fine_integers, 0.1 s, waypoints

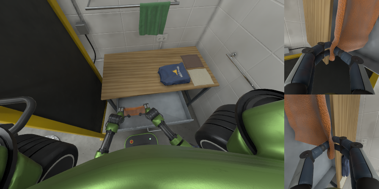R 407 -84 910, 80 10 -59, 59 0 81, 2, tips 0 -10 143, 12 9 145, -12 10 145. L 407 129 909, 80 -11 -59, -59 0 -81, 0, tips 0 10 144, 12 -7 146, -12 -7 146. Base. Head -8 62. Camera 95 -9 1749, 46 -6 -88, -14 -99 0
40703,-8383,90977,16415,17232,9411,170,0,-952,14340,1151,889,14534,-1152,967,14517,40723,12875,90897,-16331,17306,-9424,12,0,988,14365,1151,-730,14613,-1151,-739,14559,0,0,0,-1383,10827

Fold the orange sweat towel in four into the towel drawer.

42243,-8369,89622,16220,17083,9534,0,0,121,13844,1151,-29,14156,-1152,168,14156,42267,12884,89571,-16232,17167,-9558,0,0,-148,13839,1152,385,14126,-1151,239,14148,-10,0,0,-1375,10824
